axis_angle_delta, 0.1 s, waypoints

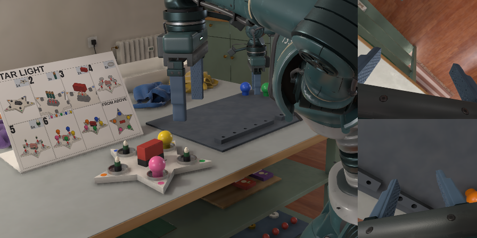R 264 -598 101, 1 0 -100, 24 -97 0, 58. L 268 318 329, 0 0 -100, 0 100 0, 110. Base. Camera 71 1070 562, 26 -91 -32, -96 -26 -5

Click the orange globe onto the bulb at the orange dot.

right position: -2.7 -4.9 0.0; rotation: 0.21 0.76 0.61 0.2
left position: 0.0 0.0 0.0
base: 0.0 0.0 0.0
